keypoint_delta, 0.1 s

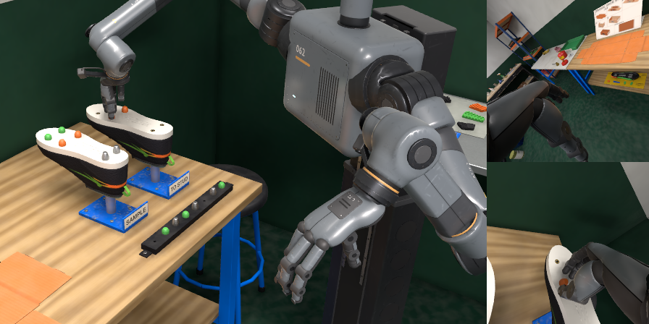R -324 774 1630, 0 100 0, -26 0 97, 22, tips 16 27 124, 25 66 124, 6 66 125, -13 40 66. L 141 596 751, 0 100 0, 89 0 45, 96, tips 17 13 122, 29 -106 123, 6 -107 125, -18 -107 121. Base. Camera 978, 2 49 87, 100 -5 0

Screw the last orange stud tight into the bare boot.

R501503499518500510481500489t500500500i500499500m500500500r500500500 L500500501500499499500499499 B500500500
